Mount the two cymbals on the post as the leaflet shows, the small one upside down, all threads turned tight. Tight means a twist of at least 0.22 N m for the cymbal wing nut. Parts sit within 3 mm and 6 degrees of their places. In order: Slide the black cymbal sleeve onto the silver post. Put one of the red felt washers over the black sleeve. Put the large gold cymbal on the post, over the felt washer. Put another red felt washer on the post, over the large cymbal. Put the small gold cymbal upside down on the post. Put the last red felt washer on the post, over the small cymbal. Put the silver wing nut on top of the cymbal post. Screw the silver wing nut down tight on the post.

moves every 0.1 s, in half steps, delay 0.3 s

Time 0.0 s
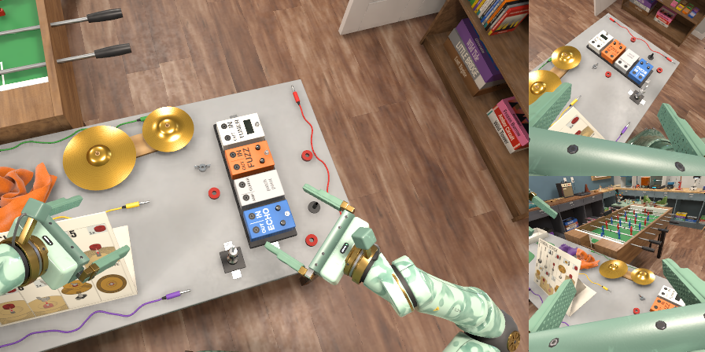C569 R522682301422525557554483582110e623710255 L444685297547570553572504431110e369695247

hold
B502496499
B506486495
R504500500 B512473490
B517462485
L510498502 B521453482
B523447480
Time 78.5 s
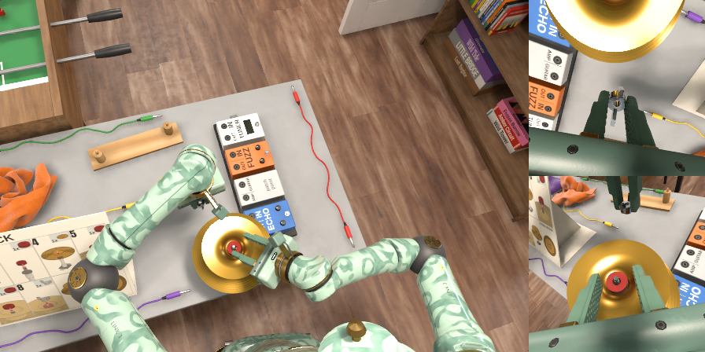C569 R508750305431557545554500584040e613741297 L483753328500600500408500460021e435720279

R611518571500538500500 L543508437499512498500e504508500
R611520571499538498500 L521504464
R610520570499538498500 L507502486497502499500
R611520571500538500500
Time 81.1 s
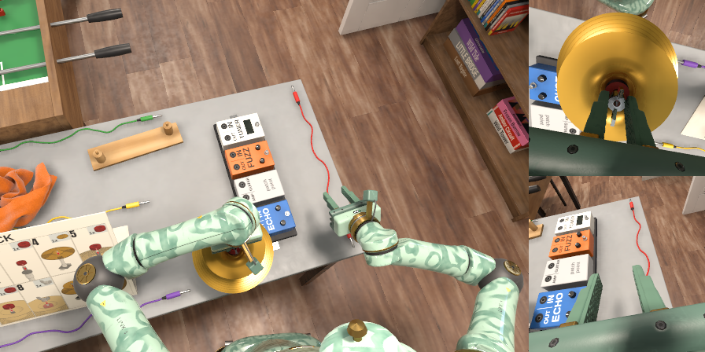C569 R564757340472557577594500534040e650737283 L501758305500600500404500471021e436722279

L502506499
L502506499
hold
hold
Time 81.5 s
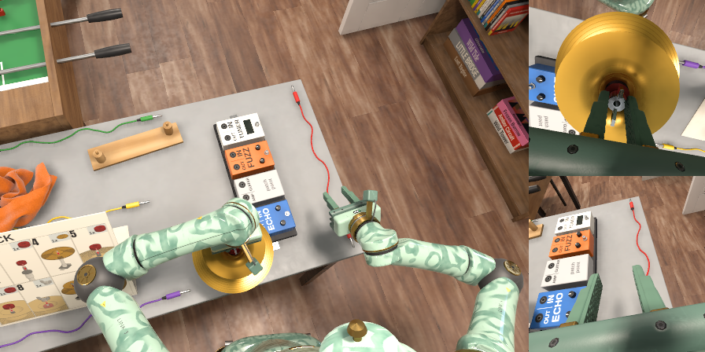C569 R564757340472557577594500534040e650737283 L501759305500600500404500471021e436723278

hold
L500502500502544499500e506522495
L500500500500588500500
L503500501500604500500e506516499
L503500501500606500500e500502500
L503500501500608500500e500498500
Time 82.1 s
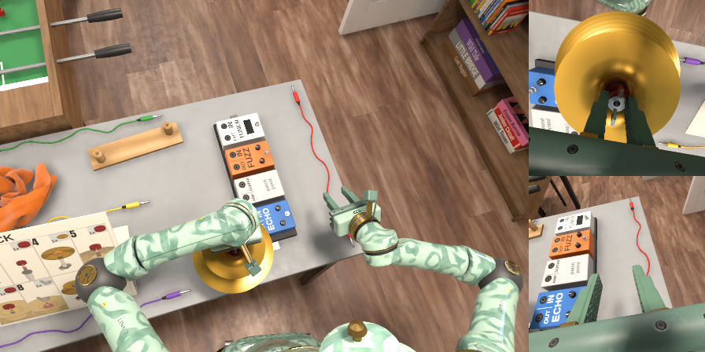C569 R564757340472557577594500534040e650737283 L501759305500600500400500493021e437726278

Re500506496 L502500499500608500500e500500500
L502500499500608500500e500500500
L502500499500608500500e500502500
L502500499500608500500e502504499
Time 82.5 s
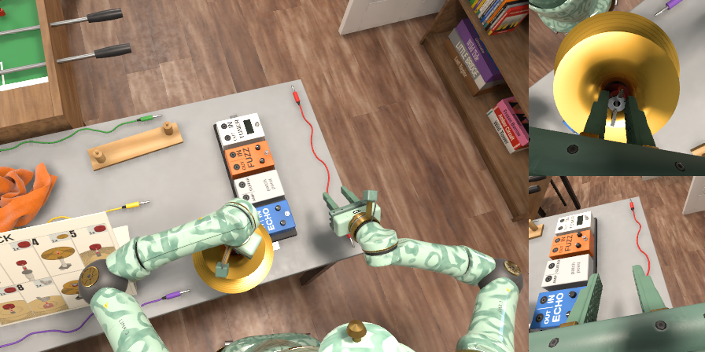C569 R564757340472557577594500534040e649737283 L501759305500600500425500566021e437726278

L502500499500600500500e501500502
L502500499500562500500
L502500499500524500500
hold
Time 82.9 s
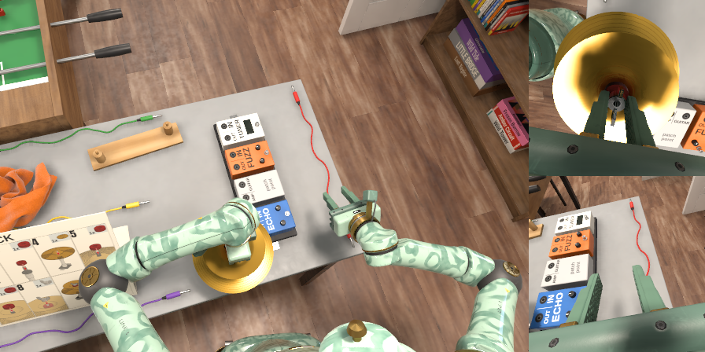C569 R564757340472557577594500534040e649737283 L501760305500600500496500600021e437726278

hold
R502500499 L502500499500500500529
hold
hold
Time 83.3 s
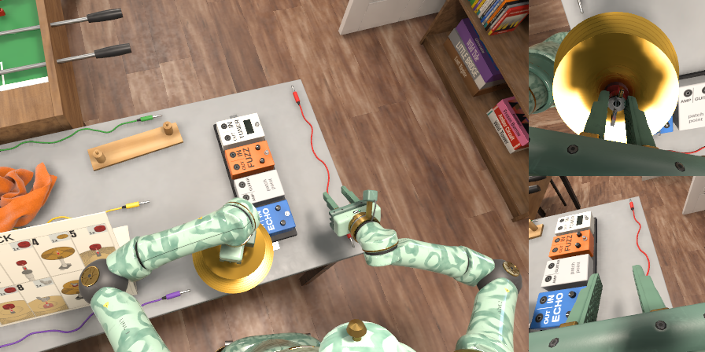C569 R564757340472557577594500534040e649738283 L501760305500600500514500599021e437726278

hold
L500496500
L501486506
L498478514502498499500
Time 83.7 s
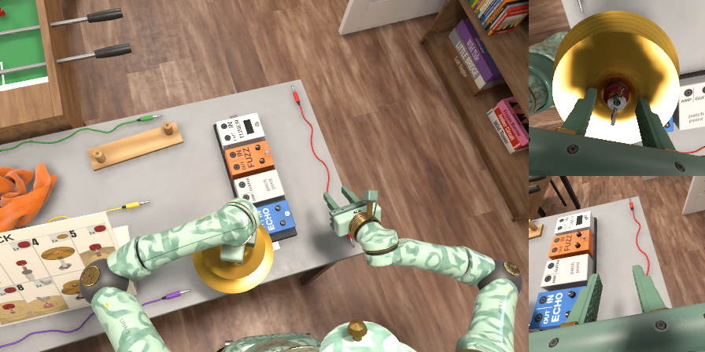C569 R564758340472557577594500534040e649738283 L501760305500600500514500599050e438726278

L481484525502486499500
L464494530500472500500
L472500540500466500500
L495500545500464500500
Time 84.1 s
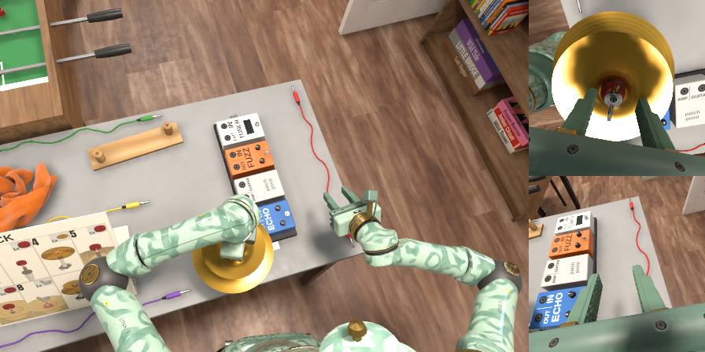C569 R564758340472557577594500534040e649738283 L500757307500600500512500599050e437723279

L518500538501464502500
L534500520500466500500
L538500491502466499500
L530500466502464499500
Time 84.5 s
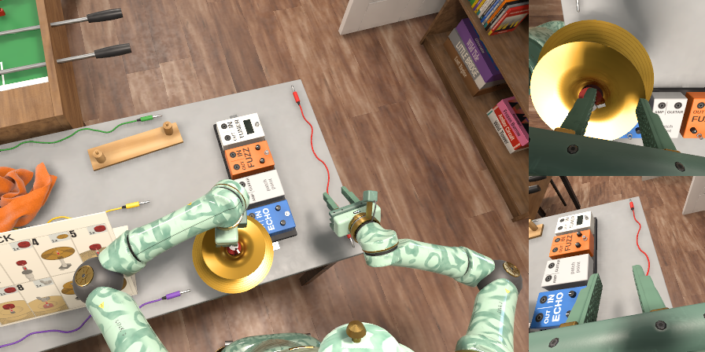C569 R564757340472557577594500534040e649738283 L497757316500600500483500599050e438721280

L507498450502464499500e484492490
L484498448499466498500
L462500461499466498500
L446502479498466501500
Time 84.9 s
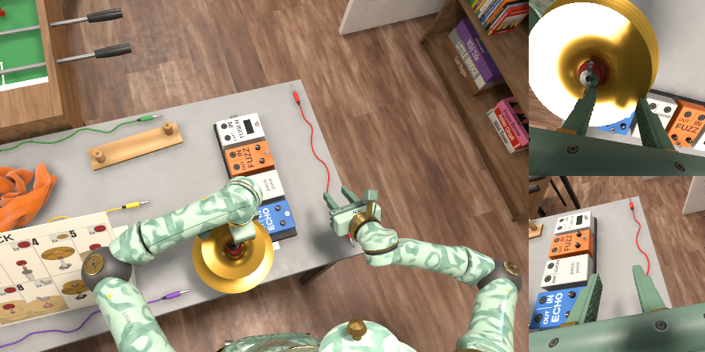C569 R564758340472557577594500534040e649737283 L502757311500600501458499591049e439718282

L446500503498466501500
L459500526500466500500
L484500541500466500500
L506500541500466500500
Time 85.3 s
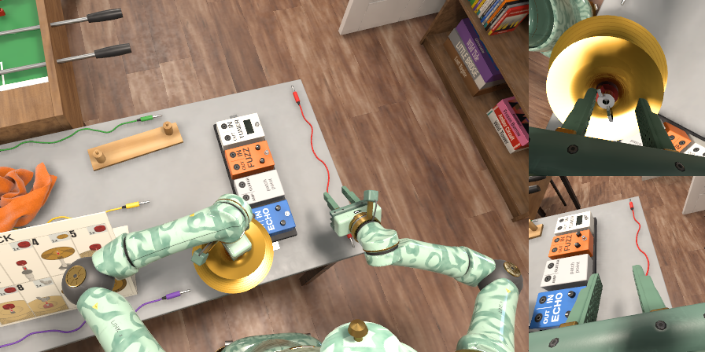C569 R564757340472557577594500534040e650737283 L493757307501600500436500577051e430716275

L529498524500466500500e525496526
L542498500500466500500e528496527
L540498472500464500500
L526500452500464500500
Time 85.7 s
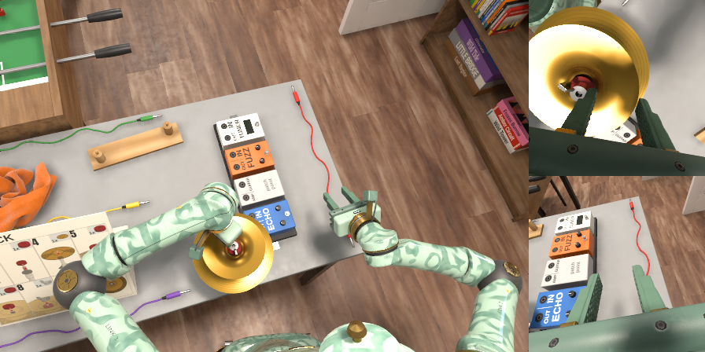C569 R564758340472558577594500534040e649737283 L493757314501600500418500557050e432715277

L502500444500466500500
L478500444499466498500
L458500462499466498500
L450500488500466500500
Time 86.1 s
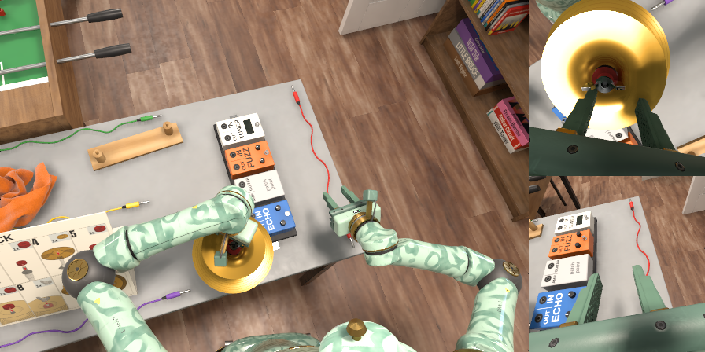C569 R564758340472558577594500534040e649737283 L498757306500600501406500533050e432712278

L459500515500466500500
L474500534500466500500
L500500538498466501500e514500516
L526498532500466500500
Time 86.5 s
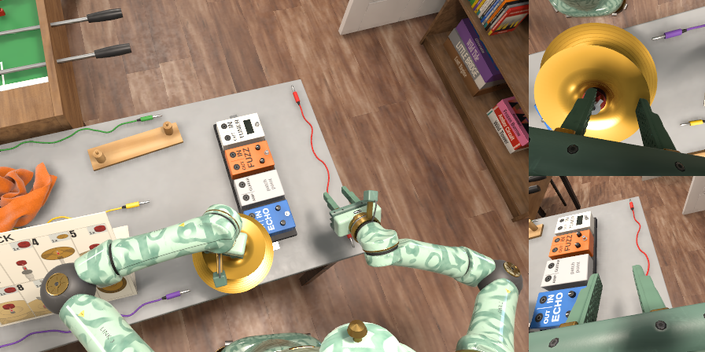C569 R564757340472557577594500534040e650737283 L490757302501600501401500511051e425710271

L545498510501466502500
L549500486501464502500
L540500463502464499500
L524500447501466497500
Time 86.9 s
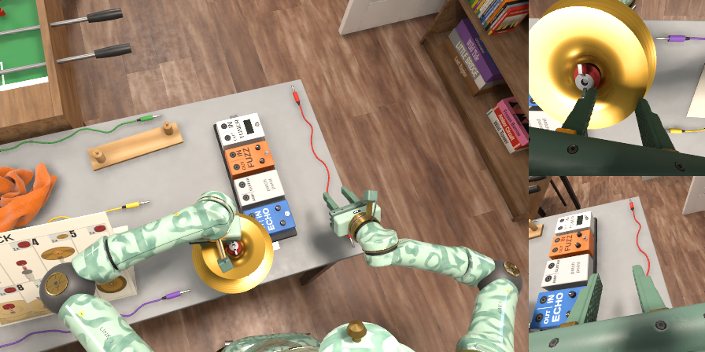C569 R564757340472557577594500534040e649737283 L492757308500600500401500485049e429708276

L495500443499470498500
L472498454499474498500
L458500482500484500500
L453500509
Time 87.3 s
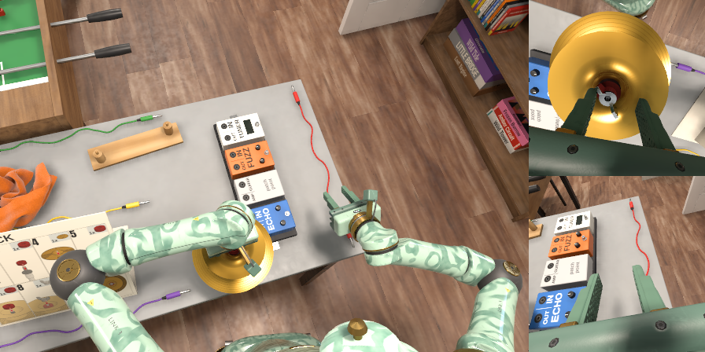C569 R564758340472557577594500534040e649737283 L498757299500600501410500457050e429705277

L466500531e489510485
L486500546
L515500546
L536500534
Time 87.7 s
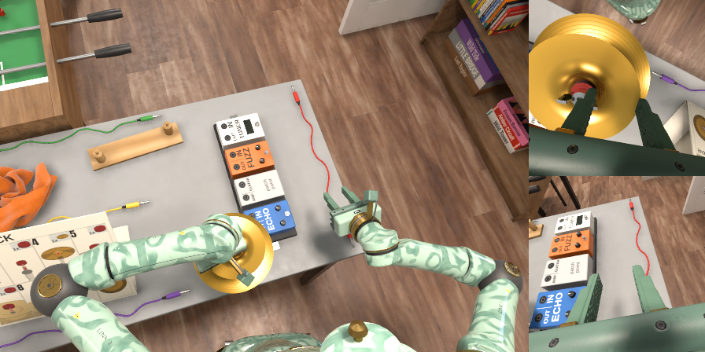C569 R564757340472557577594500534040e650737283 L490757299500600501413501451050e424706270

L545500507
L545500492502500499500
L535504490501508497500
L525510497502516499500
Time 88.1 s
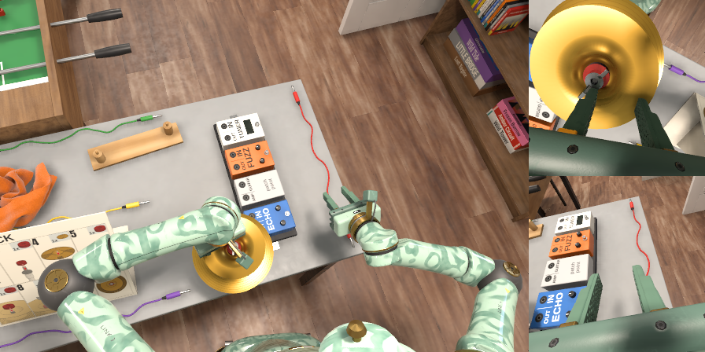C569 R564757340472557577594500534040e649737283 L495758305500600501413500451049e430706277

L513508500500518500500
L505506502499516498500
L503502501500510500500
hold
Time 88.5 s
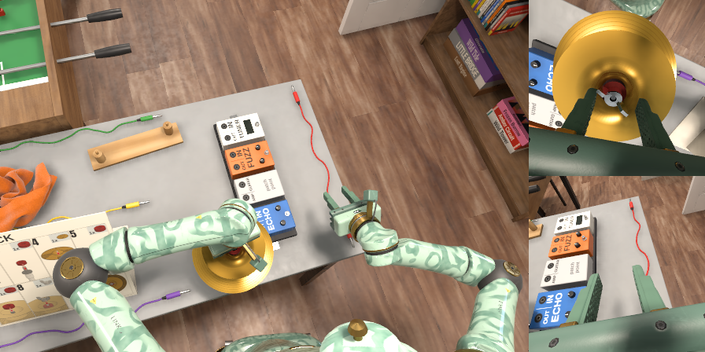C569 R565758340472557577594500534040e650737283 L500759305500600501409500458050e433707280

hold
L499500498
hold
hold
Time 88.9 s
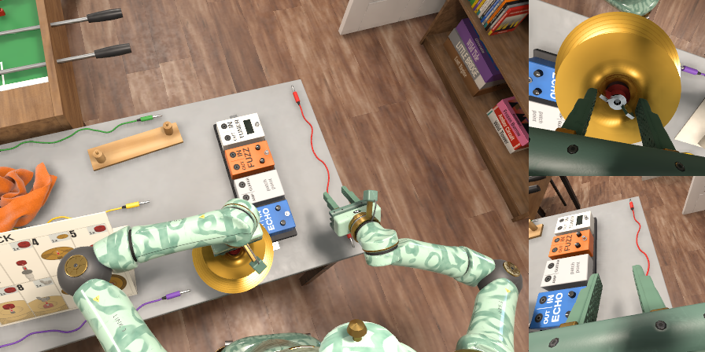C569 R564758340472557577594500534040e649737283 L501759305500600501407500463050e433708280

L500500500500526500471
L500498500500552500500
L502498499500560500500e501522497
L498500501500560500500
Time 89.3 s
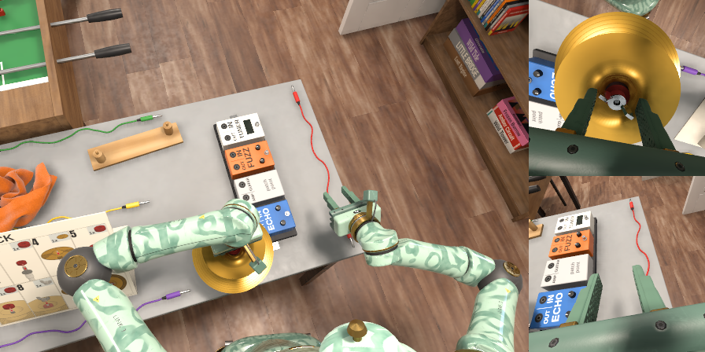C569 R564758340472557577594500534040e649737283 L501760305500600501406500466050e433708280

L502500499500560500497
L502500499500560500500
L502500499500560500500
L502500499500560500496
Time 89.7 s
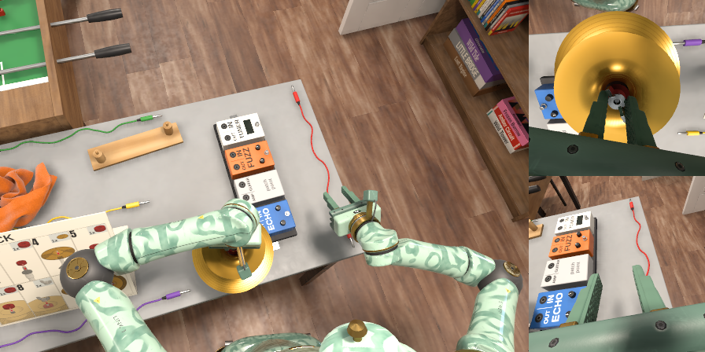C569 R564757340472557577594500534040e649737283 L501759305500600501401500510022e434712280

L502500499500562500509e504524498
L502500499500562500500
L502500499500560500500
L502500499500558500500
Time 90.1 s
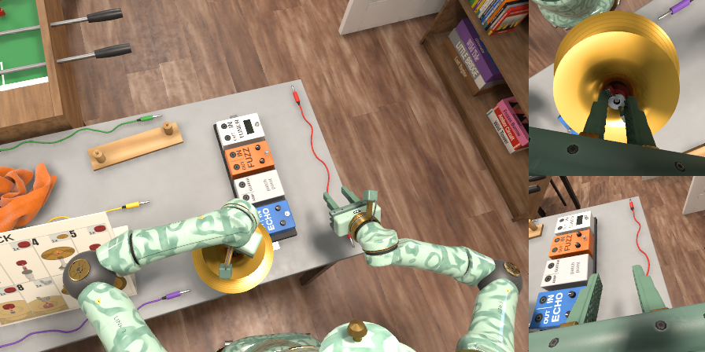C569 R564758340472558577594500534040e649737283 L501759305500600501415500553021e434716279

L502500499500546500500
L500500500500492500507
hold
hold
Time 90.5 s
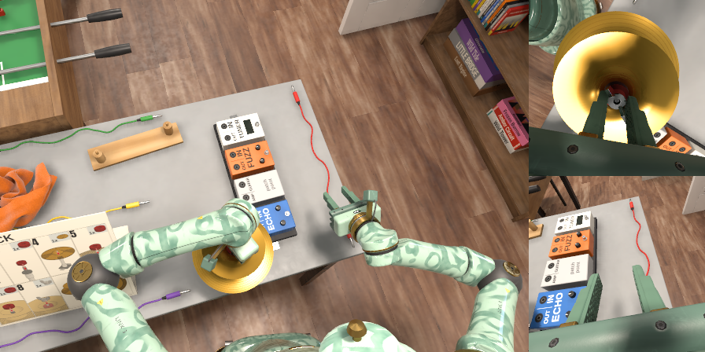C569 R564757340472557577594500534040e649737283 L501760305500600500447500585023e435719279

hold
hold
L502498499500500500537
hold
hold
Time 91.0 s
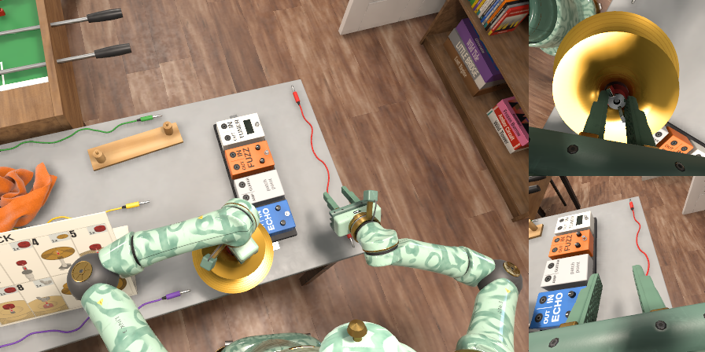C569 R564758340472557577594500534040e649737283 L501760305500600500439500579022e435717279

L499500498
L499498498
L499478498
L500452500
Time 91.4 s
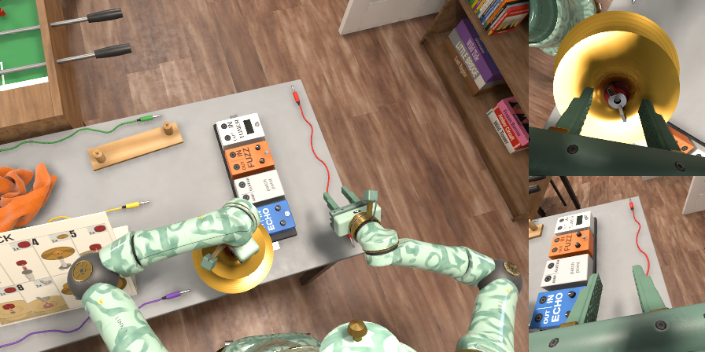C569 R564758340472557577594500534040e649737283 L501759305500600500439500579059e435717279

L500428500e502448513
L500414500e501438511
L499422498e502440508
L499440498
